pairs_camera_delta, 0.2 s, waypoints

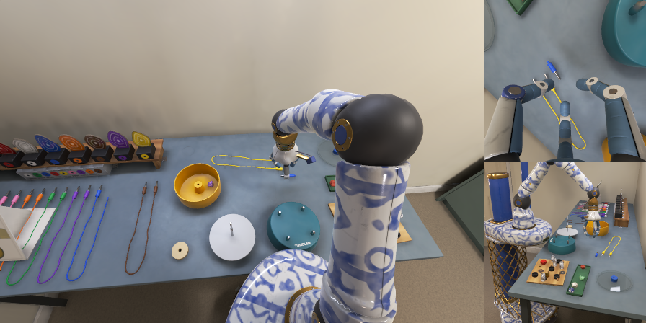R 167 25 782, 19 54 82, -87 47 -11, 41, tips 0 -28 146, 24 14 146, -25 14 146. Base. Head 19 52. Camera 753, 0 -61 -79

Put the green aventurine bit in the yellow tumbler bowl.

position x=+56 y=+0 z=+3 rotation rx=-0.5 ry=-0.8 rz=+0.6 grip=+1 thumb thumb_x=+0 thumb_y=+0 thumb_z=+0 index index_x=+1 index_y=+0 index_z=+0 middle middle_x=+0 middle_y=+0 middle_z=+0 | base forward=+0 left=+0 turn_left=+0.0
